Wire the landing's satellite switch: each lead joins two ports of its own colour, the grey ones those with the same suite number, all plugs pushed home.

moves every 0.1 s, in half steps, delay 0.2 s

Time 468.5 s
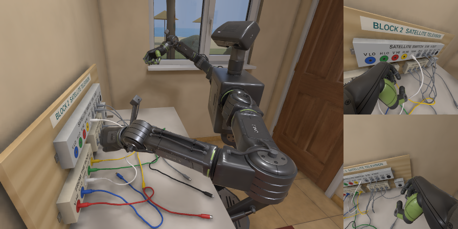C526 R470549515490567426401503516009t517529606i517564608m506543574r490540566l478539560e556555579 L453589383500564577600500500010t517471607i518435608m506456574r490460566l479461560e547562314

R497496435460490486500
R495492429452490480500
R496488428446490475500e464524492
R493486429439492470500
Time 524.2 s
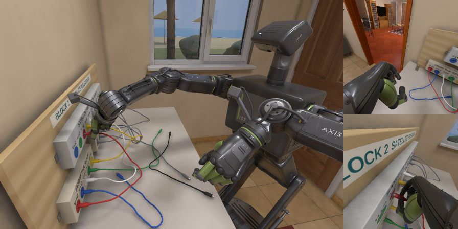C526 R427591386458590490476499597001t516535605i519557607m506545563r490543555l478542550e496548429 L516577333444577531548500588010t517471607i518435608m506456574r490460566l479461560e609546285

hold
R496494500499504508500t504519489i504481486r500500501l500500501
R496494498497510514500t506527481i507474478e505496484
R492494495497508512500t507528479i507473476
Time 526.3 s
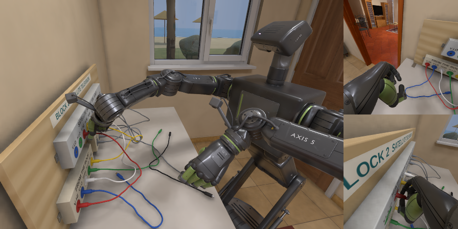C526 R424590384452587492481498598003t513536604i517564609m506545563r490543556l478542551e497547425 L506590341448579532553500585002t517466607i519441608m506456574r490460566l479461560e592550290

R570458520497484506500t503498502i500499500m500500506r500499503l501498505 L448564545496508496500t500501499i500501499m500500501r500499500l501500500
R576470529497478508500t502499501m500500505r499501505l501499504 L450562544496508496500t500497499i500503499m500500499l500500499
R575476535497472508500i500498500m500499505r500499505 L452560540496508496500t501495499i501504499m500500497r500500497l500500498
R570486545495464508500r500499505e496478610 L452560538496508496500t501494498i501505498l501500497e446530539
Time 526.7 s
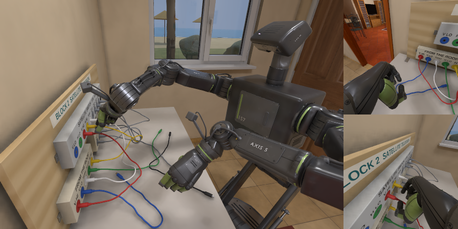C526 R436580387449585486471498596010t516530606i517566608m506544570r490541561l478540556e494538443 L494606351454582533558500581002t517466605i519443607m506457574r490460565l479461559e577556297

R565494556493454509500m500500502l500500501e502488629 L452562538496508496500t500501501i500497501m500500502r500500501l500500501e448530541
R554502569491450509500l500500501e511506646 L457562536496508496500t500502502m500500502r500500502l500500502e454534542
R543506576491448509500e524524657 L459562534496508496500t499503502m500500502l500500502e460536543
R533506579489446509500e541542664 L465556529496506498500i499499501m500500501r500500501l500500501e466532539
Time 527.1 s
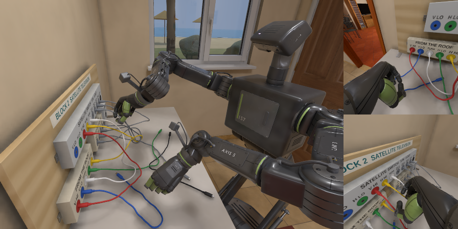C526 R451578397450580467443499582010t517529606i517565608m506543574r490540566l479539559e495536471 L483620359459585534563499577000t518463605i519444606m506457573r491460564l479461558e566563306

R525506581487446507500 L474546520496504498500
R519504582488446505500 L485528511
R515504584488446505500 L496510504500502500500
R511504583486448505500
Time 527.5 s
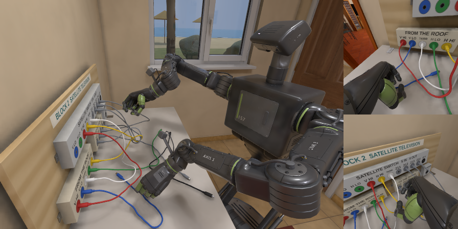C526 R457579414463573442415500553010t517529606i518565608m506544574r490540566l479539559e509549508 L476632365463587533567500575001t517465606i518441608m506457574r491460566l479461560e560569313

R509504581486450503500
R505502577486452503500
R504502571486456501500
R502502566488460501500e552538521 L502498498
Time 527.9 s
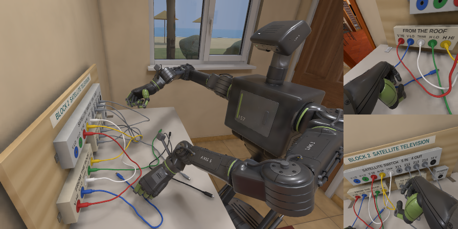C526 R460580432488565425401501517010t517529606i518565608m506544574r490540566l479539559e533566528 L476632366463587533567500574001t517465606i518441608m506457574r490460566l479461560e560570313

R503500556490464501500e531528511
R506498545492470501500e516520503
R506498525496482502500
hold
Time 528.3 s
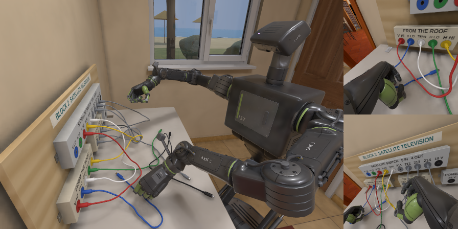C526 R461581446509558419401501489010t517529606i518565608m506544574r490540566l479539559e541573531 L476633366463587533567500574001t517465606i518441608m506457574r490460566l479461560e560570313

R504498498
hold
hold
hold
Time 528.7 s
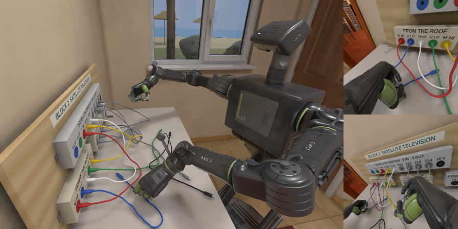C526 R461581448513557419401500484010t517529606i518565608m506544574r490540566l479539559e541573531 L476633366463587533567500574001t517465606i518441608m506457574r490460566l479461560e560570313

R504498496
hold
R504496496
hold
hold
